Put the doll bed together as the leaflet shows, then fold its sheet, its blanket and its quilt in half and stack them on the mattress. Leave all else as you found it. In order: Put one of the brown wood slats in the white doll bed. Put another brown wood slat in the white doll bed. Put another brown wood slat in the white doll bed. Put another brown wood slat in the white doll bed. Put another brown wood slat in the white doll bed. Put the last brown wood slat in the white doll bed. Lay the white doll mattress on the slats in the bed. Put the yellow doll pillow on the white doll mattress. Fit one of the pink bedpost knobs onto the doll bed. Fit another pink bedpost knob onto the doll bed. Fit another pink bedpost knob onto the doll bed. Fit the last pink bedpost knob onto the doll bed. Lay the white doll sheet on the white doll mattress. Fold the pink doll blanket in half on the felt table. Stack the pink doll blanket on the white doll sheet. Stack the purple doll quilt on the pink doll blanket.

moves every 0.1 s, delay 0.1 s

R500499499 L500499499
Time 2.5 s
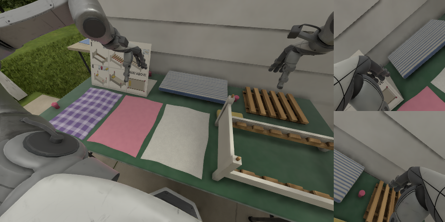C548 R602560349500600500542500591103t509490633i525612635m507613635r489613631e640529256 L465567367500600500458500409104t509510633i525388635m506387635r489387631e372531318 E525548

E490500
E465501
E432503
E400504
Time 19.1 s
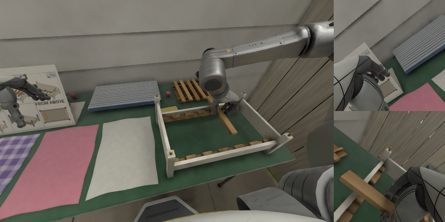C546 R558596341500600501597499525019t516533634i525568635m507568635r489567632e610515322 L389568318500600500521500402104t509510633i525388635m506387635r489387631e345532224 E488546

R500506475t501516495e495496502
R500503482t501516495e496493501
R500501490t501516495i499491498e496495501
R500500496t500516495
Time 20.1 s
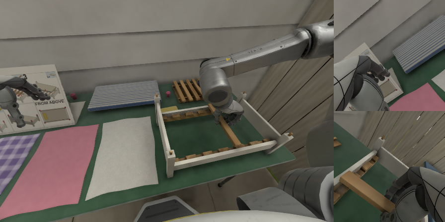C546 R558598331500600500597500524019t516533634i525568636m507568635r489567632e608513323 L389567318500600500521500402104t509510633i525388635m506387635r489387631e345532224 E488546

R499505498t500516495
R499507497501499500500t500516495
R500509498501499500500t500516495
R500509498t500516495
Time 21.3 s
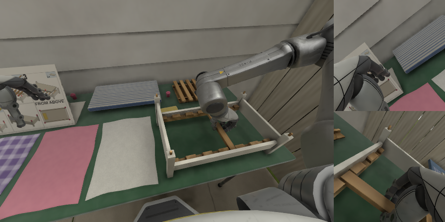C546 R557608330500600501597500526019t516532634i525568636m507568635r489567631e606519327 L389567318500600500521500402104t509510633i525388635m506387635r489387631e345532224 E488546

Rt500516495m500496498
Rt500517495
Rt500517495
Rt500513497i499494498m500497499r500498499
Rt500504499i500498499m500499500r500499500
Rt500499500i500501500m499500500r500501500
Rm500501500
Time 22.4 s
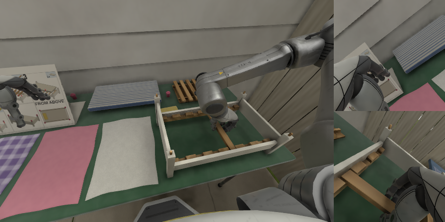C546 R557609331500600501597500526023t515530634i525570635m506569635r489568632e606519327 L389567318500600500521500402104t509510633i525388635m506387635r489387631e345532224 E488546

Rm500505500r500507500
Rt500499500i500503500
Rm500502500
hold
hold
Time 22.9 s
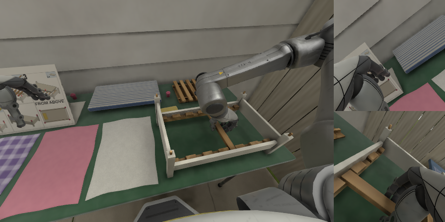C546 R557609331500600501597500526033t515526634i525575635m506575635r489576632e606519327 L389567318500600500521500402104t509510633i525388635m506387635r489387631e345532224 E488546

R501495499
R501490500
R501485501
R500481503
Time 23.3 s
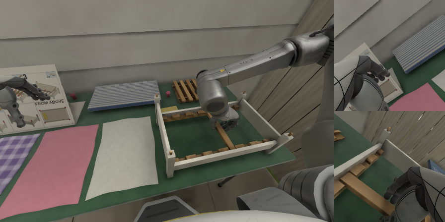C546 R557606331499600501597500526033t515526634i525575635m506575635r489576632e606518326 L389567318500600500521500402104t509510633i525388635m506387635r489387631e345532224 E488546

R499478509e502486493
R499477517
R500481525
R501486532
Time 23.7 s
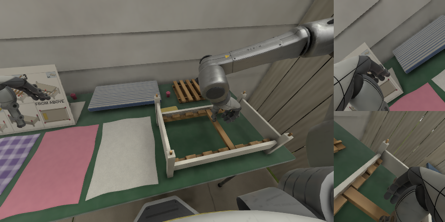C546 R556598335499600501597500526033t515526634i525575635m506575635r489576632e608513323 L389567318500600500521500402104t509510633i525388635m506387635r489387631e345532224 E488546

R503492537
R505497540501501500500
R507500541
R507501541501501500500e493502506
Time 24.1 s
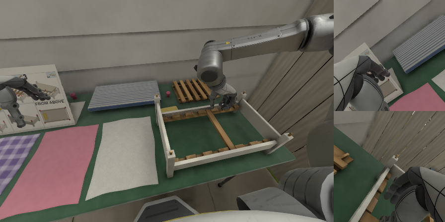C546 R558594353500600500597500525033t515526634i525575635m506575635r489576632e608512322 L389567318500600500521500402104t509510633i525388635m506387635r489387631e345532224 E488546

R507501541501501500500e491502507
R507501542501501500500e491503508
R507501542501501500500
R507502542
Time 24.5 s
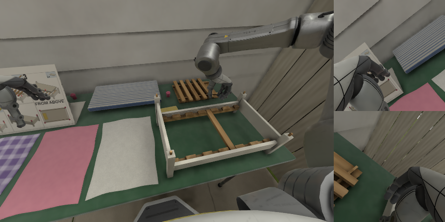C546 R560594370500600500597500524033t515526634i525575635m506575635r489576632e605513325 L389567318500600500521500402104t509510633i525388635m506387635r489387631e345531223 E488546

R507502541501501500500
R506501541
R506501542501501500500
R507502542
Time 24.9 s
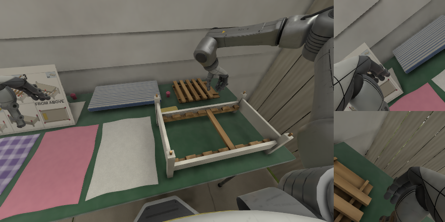C546 R563595391499600499598501522033t515526634i525575635m506575635r489576632e600516330 L389567318500600500521500402104t509510633i525388635m506387635r489387631e345531223 E488546

R506502541502501500500
R506503540
R505506537
R502510533
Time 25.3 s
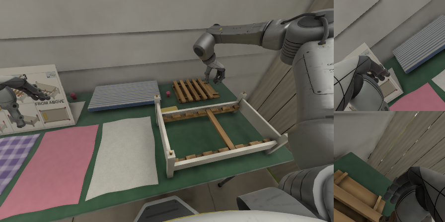C546 R566596409499600499598501520033t515526634i525575635m506576635r489576632e592521336 L389567318500600500521500402104t509510633i525388635m506387635r489387631e345531223 E488546

R500516528
R498521523501501500500
R497523518
R497523514
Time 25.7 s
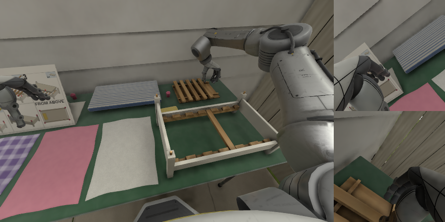C546 R565603421499600499598501519033t515526634i525575635m506576635r489576632e582529341 L389567318500600500521500402104t509510633i525388635m506387635r489387631e345531223 E488546

R498520508
R498517504
R500516501
R500514500
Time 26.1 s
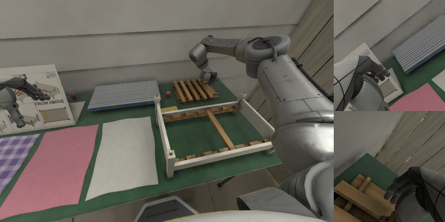C546 R564612424499600499598501519033t515526634i525575635m506576635r489576632e576536344 L389567318500600500521500402104t509510633i525388635m506387635r489387631e345531223 E488546

R501513499
R501511499
R500508499
R500505499
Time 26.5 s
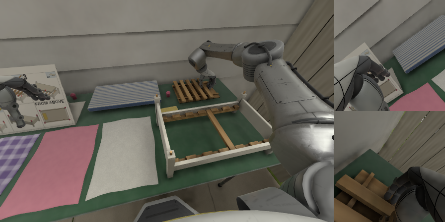C546 R565617425499600500598501519033t515526634i525575635m506576635r489576632e575540344 L389567318500600500521500402104t509510633i525388635m506387635r489387631e345531223 E488546

Rt500499500
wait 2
Rt500501500i500498500m500499500r500498500
Rt501504500i500495500m500496500r500494500
Ri500495500m500496500
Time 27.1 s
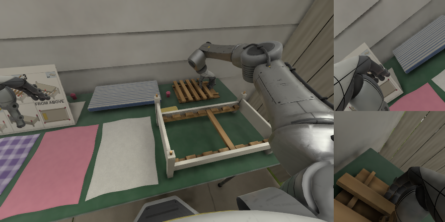C546 R564618425499600500598501519032t515526634i525575635m506575635r489575632e575540344 L389567318500600500521500402104t509510633i525388635m506387635r489387631e345531223 E488546

Rt501504500i500495500m500496500r500494500
Rt501503500i500495500m500496500r500494500
Rt501503500i500495500m500496500r500494500
Rt500499500i500494500m500496500r500500499
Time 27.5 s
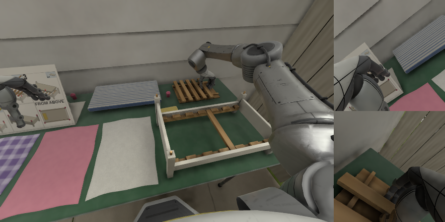C546 R564618425499600500598501519023t515530634i525569636m506570635r489568632e575540344 L389567318500600500521500402104t509510633i525388635m506387635r489387631e345531223 E488546

Ri500500499m500496500r500501499
Ri500501499m500495500
Rt500502500i500499500m500501500
Rt501509498i499494499m500499499
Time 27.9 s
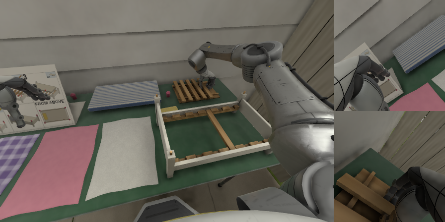C546 R564618425499600500598501519022t515528634i525566635m506566635r489568631e575540344 L389567318500600500521500402104t509510633i525388635m506387635r489387631e345531223 E488546

Rt501515497i499490498m500497499r500499500
Rt502519495i498489497m500495498r500498499
Rt501518495
Rt501518495i498488496m500494497
